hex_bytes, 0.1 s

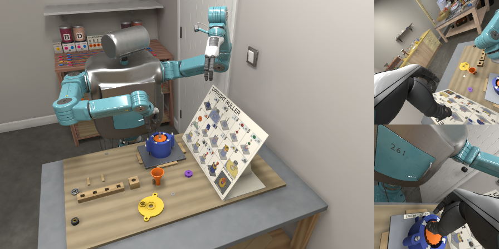R -153 720 1058, 1 100 2, 39 -2 92, 14, tips 16 26 124, 15 67 125, 7 43 74. L 94 432 1020, 0 100 0, 14 0 99, 68, tips 15 -5 124, 23 -88 126, 7 -88 125. Base. Camera 881, 1 55 83, 100 -1 0

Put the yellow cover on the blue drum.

800800800800800800D9D8008008008008108018008008008008008008008008004A5800800800800800800800800800800800800
